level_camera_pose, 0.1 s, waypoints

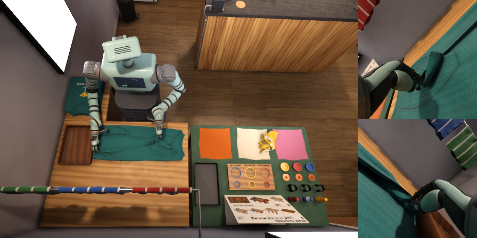R -548 1461 319, 0 82 -57, -1 -57 -82, 0, tips 15 37 102, 19 48 105, 3 45 104. L -87 1450 429, 4 97 -24, -15 24 96, 0, tips 12 -45 101, 18 -46 106, 4 -34 99. Base. Camera 1495, 4 93 37, 100 -4 0
R363865330500582443499443418000t500500500i500500500m500500500 L478862357504597476485524596000t500500500i500500500m500500500 B500500500

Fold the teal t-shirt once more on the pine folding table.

R363866331t502523487i497478489m501492495 L478865359t502496498i499512495m500495503 B499500500
